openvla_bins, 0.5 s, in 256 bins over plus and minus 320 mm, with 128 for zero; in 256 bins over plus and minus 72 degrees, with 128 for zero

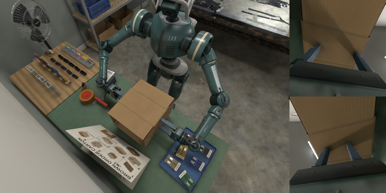R -131 18 944, 80 51 -33, 3 52 85, 56. L 101 163 844, -80 -51 32, -2 -51 -86, 105. Base. Camera 1830, -3 -52 -85

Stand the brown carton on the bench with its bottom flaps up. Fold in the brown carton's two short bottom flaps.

130 126 125 144 138 121 129 129 125 126 144 138 121 244 128 128 128
